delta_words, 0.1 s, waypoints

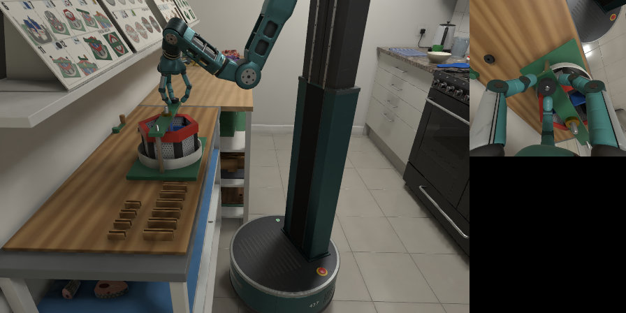R -217 336 1081, 0 100 0, 48 0 -88, 43, tips 0 -30 152, 26 15 153, -26 15 152. Base. Camera 527, 0 47 88, 100 0 0

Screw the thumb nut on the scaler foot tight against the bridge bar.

R away 1 ccw 7 open 1t500500500i500500500m500500500 B500500500
